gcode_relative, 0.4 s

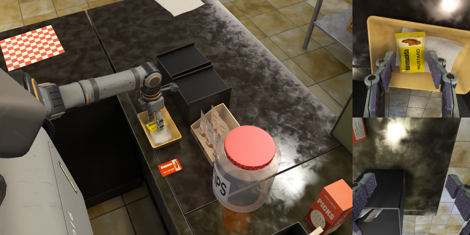R 641 -216 175, 0 0 -100, 0 -100 0, 106. L 397 496 31, 0 0 -100, 17 -99 0, 53. Camera 202 -228 937, 23 60 -77, 91 -40 -4

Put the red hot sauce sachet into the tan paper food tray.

T1 G91 G1 X0.0 Y0.0 Z0.0 A0.0 B0.0 C0.0 S106.0
T2 G91 G1 X-0.2 Y-1.7 Z12.0 A0.0 B0.0 C-0.3 S53.0
